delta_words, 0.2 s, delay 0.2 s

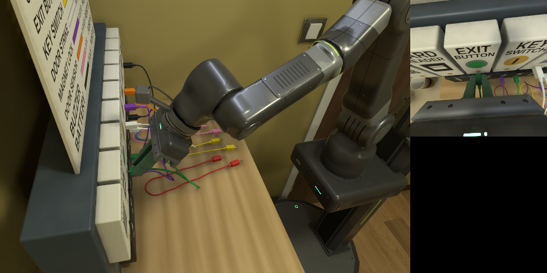R -102 445 382, -60 79 -13, -22 0 98, 13. Camera 643, 5 68 73, 100 -7 0

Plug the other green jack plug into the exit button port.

R left 10 up 1 near 2 tipaway 0 close 13
